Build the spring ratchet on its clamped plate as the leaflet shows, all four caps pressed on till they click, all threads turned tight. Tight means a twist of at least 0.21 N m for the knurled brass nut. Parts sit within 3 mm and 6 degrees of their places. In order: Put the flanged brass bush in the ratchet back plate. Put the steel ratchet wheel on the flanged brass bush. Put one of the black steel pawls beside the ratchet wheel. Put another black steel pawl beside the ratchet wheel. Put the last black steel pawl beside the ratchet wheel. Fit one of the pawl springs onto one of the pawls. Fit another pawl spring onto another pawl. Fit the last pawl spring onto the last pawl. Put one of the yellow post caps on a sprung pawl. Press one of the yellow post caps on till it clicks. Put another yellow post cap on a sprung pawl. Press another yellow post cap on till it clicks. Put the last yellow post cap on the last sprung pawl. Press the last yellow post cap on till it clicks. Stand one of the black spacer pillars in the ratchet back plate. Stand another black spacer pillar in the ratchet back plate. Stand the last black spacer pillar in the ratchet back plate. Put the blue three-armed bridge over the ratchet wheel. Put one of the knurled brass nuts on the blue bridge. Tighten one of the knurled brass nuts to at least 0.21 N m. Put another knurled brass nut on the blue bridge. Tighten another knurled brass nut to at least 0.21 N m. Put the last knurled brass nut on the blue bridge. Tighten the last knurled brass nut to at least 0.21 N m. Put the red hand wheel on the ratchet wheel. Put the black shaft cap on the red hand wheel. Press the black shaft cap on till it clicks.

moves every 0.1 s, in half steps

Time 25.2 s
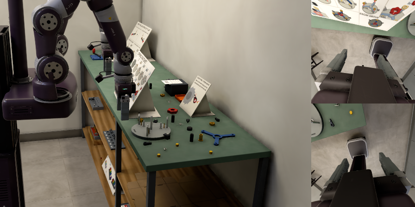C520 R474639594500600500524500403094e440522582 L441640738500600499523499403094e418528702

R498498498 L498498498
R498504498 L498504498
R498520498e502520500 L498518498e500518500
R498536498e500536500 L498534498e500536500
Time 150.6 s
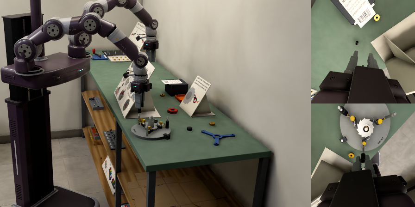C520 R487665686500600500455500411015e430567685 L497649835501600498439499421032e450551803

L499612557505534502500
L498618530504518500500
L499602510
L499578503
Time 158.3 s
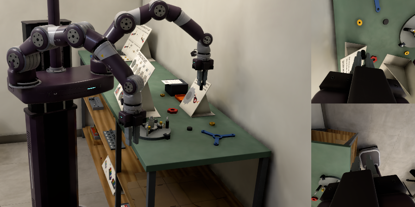C520 R484664583500600499420500440021e432567607 L562645717500600500404500471014e503551705

hold
hold
hold
L473504479500502500500
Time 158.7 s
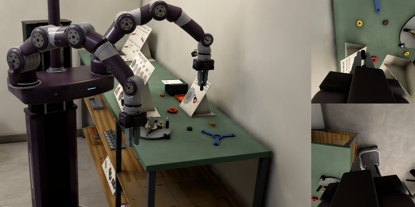C520 R484664582500600499420500440021e432567607 L563645717500600500404500471014e503551705

L448510453500506500500
R497500498 L425516429500508500500
L412518420500508500500
L405520415499510502500
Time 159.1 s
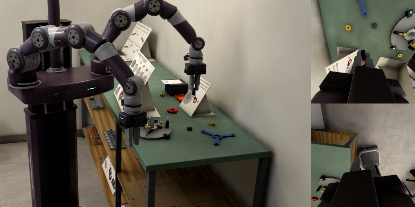C520 R484664582500600499420500440021e432567607 L552648706501600500403501475014e496545699

L404522414499510502500
L405522413499510502500
L403522412499510502500
L403522412497510500500
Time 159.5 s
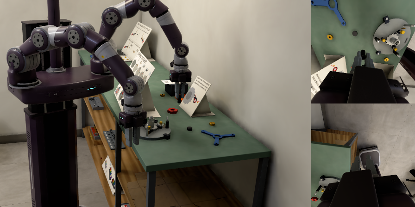C520 R484664582500600499420500440021e432567607 L531653686501600501402501483014e488540690

L403522412497510500500
L405520413499510502500
L403522412499510502500
L405522413496510502500
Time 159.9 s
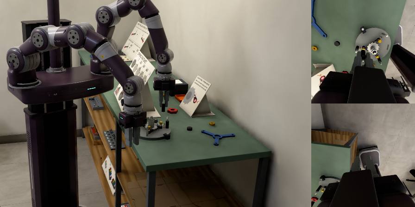C520 R484664582500600499420500440021e432567607 L512658668501600501401501490014e480538679

L410522419496510502500
L428522436499508502500
L449524454499506502500
L473520476
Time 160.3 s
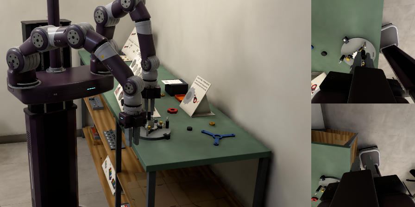C520 R484664582500600499420500440021e432567607 L497663655501600501400501495014e476540670

L490516490
L498508499
hold
hold
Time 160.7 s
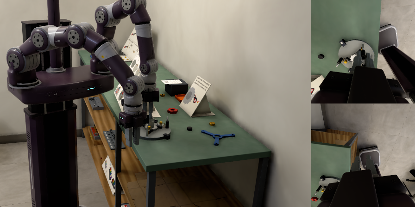C520 R484664582500600499420500440021e432567607 L496665654500600500400500496014e477542668

hold
L498502499
L501506498
L500512500
L497516500
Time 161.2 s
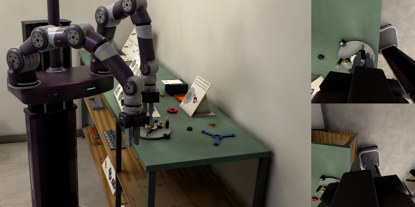C520 R484664582500600499420500440021e432567607 L496667653500600500400500496014e478543667

L497528500
L497540500
L497550500
L497552500
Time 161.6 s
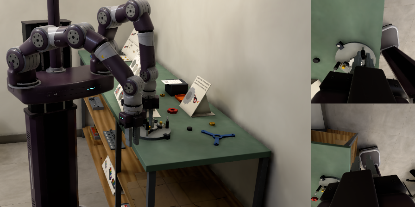C520 R484664582500600499420500440021e432567607 L496675653500600500400500496014e482550664

L497542500
L497526500
L497512500
hold
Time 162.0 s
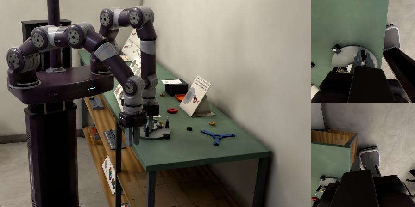C520 R484664582500600499420500440021e432567607 L496682653500600500400500496015e485555661

hold
hold
L497498500
hold
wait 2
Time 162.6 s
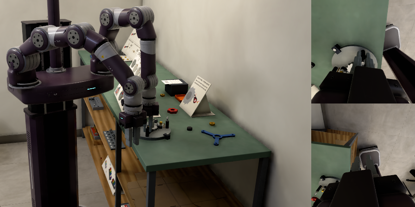C520 R484664582500600499420500440021e432567607 L496682653500600500400500496014e485555661

L497500500500500500510
L497494500500500500507
L497464500
L502432501
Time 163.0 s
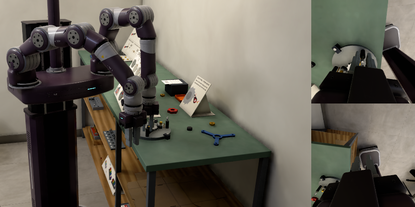C520 R484664582500600499420500440021e432567607 L496679653500600500400500496021e484553662

L528418503500502500500
L560424501500506500513
L595460501502508501500
L619502501502510501500
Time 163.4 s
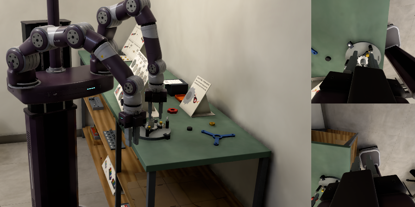C520 R484664582500600499420500440021e432567607 L507666654500600500400500499034e483544669

L631524502501512498500
L633526504501514498500
L633524504501514498500
L630524504500512497500
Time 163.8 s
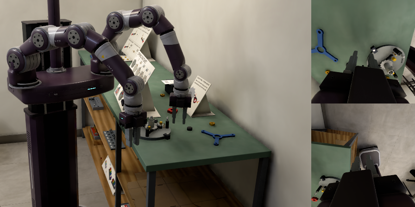C520 R484664582500600499420500440021e432567607 L531671654498600500400498507034e499556670

L630526504500512497500
L631526502501512496500
L631526502501512496500
L624526502500512497500
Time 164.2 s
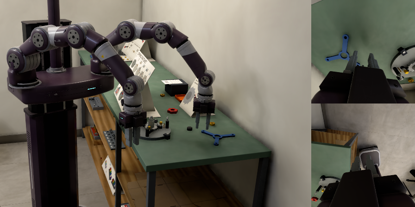C520 R484664582500600499420500440021e432567607 L562677654499600501401499517034e512574671

L596530502500510497500
L562534502
L529528501
L509520501
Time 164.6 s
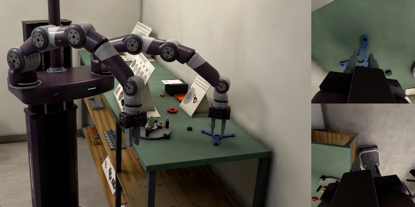C520 R484664582500600499420500440021e432566607 L576684655499600500402498521034e518592672

L500508500
hold
hold
hold
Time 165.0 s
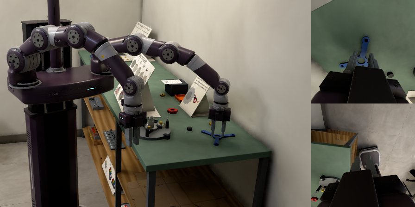C520 R484664582500600499420500440021e432567607 L577686655500600500402500521034e519593671

L496514499501502498500
L494528498500504497500
L494530498
L498520499
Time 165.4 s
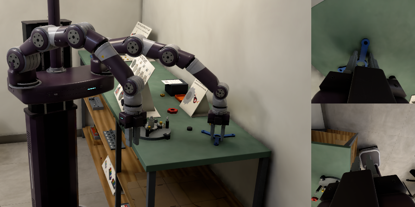C520 R484664582500600499420500440021e432567607 L576690655501600500403500523034e519596671

L497510500500500500500
L497502500500500500476
hold
hold
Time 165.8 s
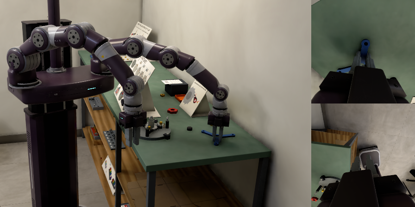C520 R484664582500600499420500440021e432567607 L577692654500600500403500523017e519598671

hold
L494492501
L480470503
L462444505
L425428508
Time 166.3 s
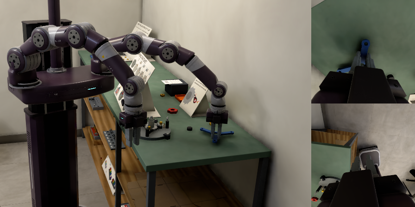C520 R484664582500600499420500440021e432567607 L574687655501600500403501523018e517589671

L392428514
L372432517
L370438518
L368448516
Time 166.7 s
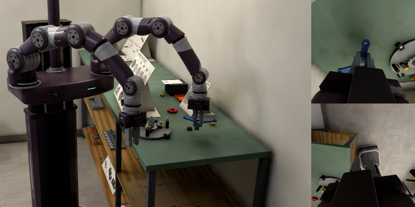C520 R484664582500600499420500440021e432567607 L550674657502600500403502523018e505563672

L365458517
L362468517
L360476518
L358486519
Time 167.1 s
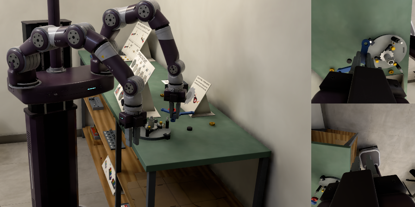C520 R484664582500600499420500440021e432567607 L527667660502600500403502523018e490548674

L364496519500498503500
L389504514
L417510510
L454516506
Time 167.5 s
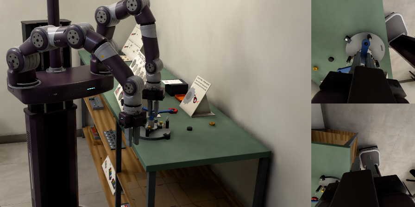C520 R484664582500600499420500440021e432567607 L501667663501600500402501522018e480543674

L480516503
hold
L497500500
hold
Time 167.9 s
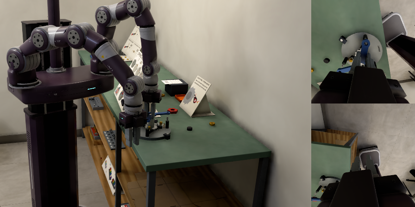C520 R484664582500600499420500440021e432567607 L499670664500600500402500522018e481545673

hold
L497500500
L498504499
L498510499
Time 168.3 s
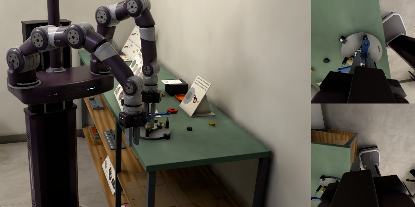C520 R484664582500600499420500440021e432567607 L499670664500600500402500522018e482545673

L497516498
L497516500
L497512500
L497510500500500500500
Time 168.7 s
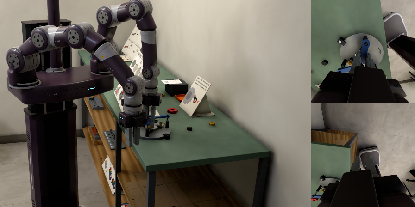C520 R484664582500600499420500440021e432567607 L499674663500600500402500522018e484548671

L497510500
L497512500
L497514500
L497514500
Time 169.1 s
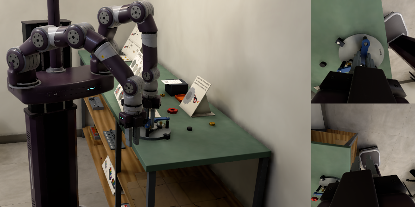C520 R484664582500600499420500440021e432567607 L498677663500600500402500522018e486551670

L497512500
L497506500
hold
hold
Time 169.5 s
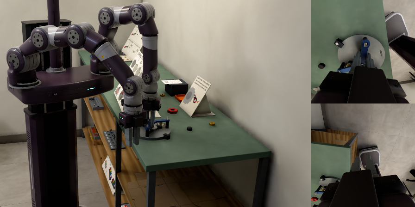C520 R484664582500600499420500440021e432567607 L498679663500600500402500522018e486552670

L499500502500500500510
L499494502500500500506
L497466500
L499432504500498500500
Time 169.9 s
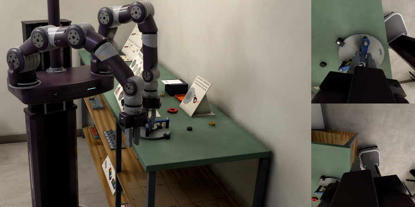C520 R484664582500600499420500440021e432567607 L499676664500600500402500522024e485550670

L505406521500486500500
L516398543500468500521
L531418576500444500500
L543446602499426502500
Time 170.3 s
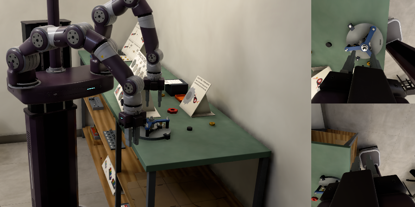C520 R484664582500600499420500440021e432567607 L502658672500600500400500500045e476536682

L550466616499414502500
L552474620500410500500
L552476620503410500500
L551476622503410500500
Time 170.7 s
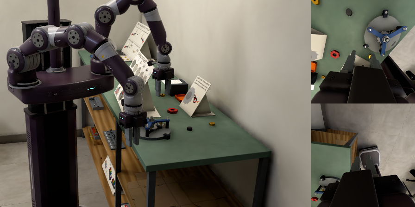C520 R484664582500600499420500440021e432567607 L513652695500600498418499442045e477534695

L551476622503410500500
L548480622503412500500
L544484625501414498500
L539490628502414497500
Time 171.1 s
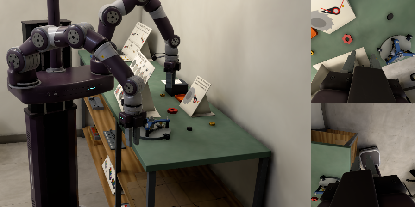C520 R484664582500600499420500440021e432567607 L523649720501600498467499406045e481536707

L529500631502418497500
L522508631502422497500
L512518631503428495500
L503526630503432495500
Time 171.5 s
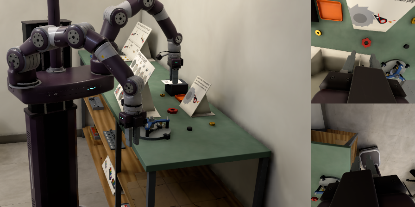C520 R484664582500600499420500440021e432567607 L529651750503600500527499404045e486543720

L493536627503440495500
L484544626505446493500
L476552623506452495500
L470556618506458495500
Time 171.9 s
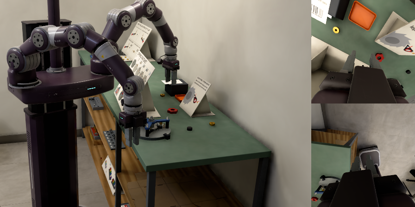C520 R484664582500600499420500440021e432567607 L526661775505600504560500420045e487553735

L468560614506462495500
L465562615506462495500
L466560613508464496500
L466560606508466496500
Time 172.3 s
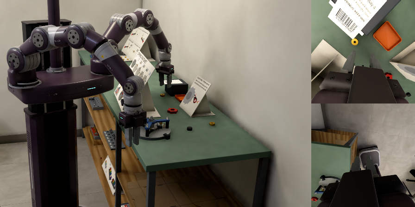C520 R484664582500600499420500440021e432567607 L519674797507599509579500438045e485567749

L475556580508474496500
L482552549505484496500
L492536521504492498500
L495522507
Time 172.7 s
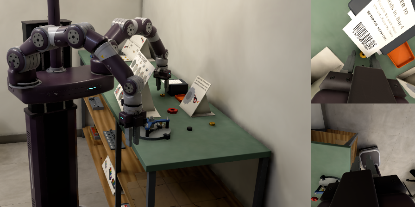C520 R484664583500600499420500440021e432567607 L517684806507599511585500447045e484579756

L497508500
hold
L498500499
hold
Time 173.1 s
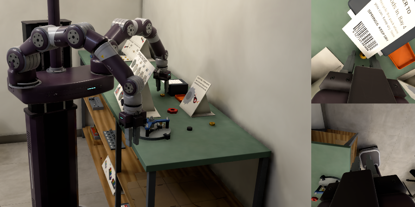C520 R484664582500600499420500440021e432567607 L517685806507599512585500447045e484580756

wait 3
L498498499
hold
hold
L497514493
L498528489
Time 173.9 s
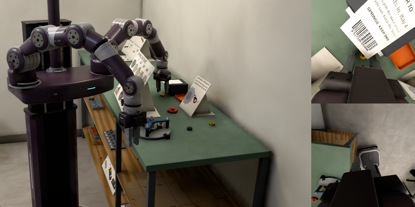C520 R484664582500600499420500440021e432567607 L517687805507599512585500447045e484581756

L498532489498500499500
L500522497
L498512499
L498502499500498500479
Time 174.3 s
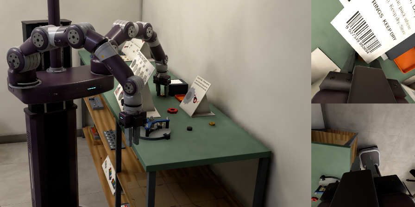C520 R484664583500600499420500440021e432567607 L517691805508599511585500447045e485585756

hold
L498498499500500500500
L497498500500502500494
L497494498500500500500
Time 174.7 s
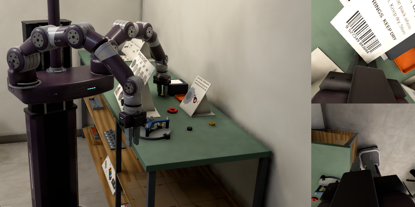C520 R484664582500600499420500440021e432567607 L517691805507599511585500447027e485585756

L499476484500494500500
L500458466500488500500
L499458428500478500500
L499470394500468500500
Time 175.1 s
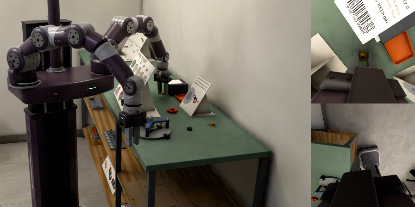C520 R484664583500600499420500440021e432567607 L517685795506599513591500458027e486576752

L501478375500462500500
L502480374497460500500
L503480372497460500500
L500482372497460500500
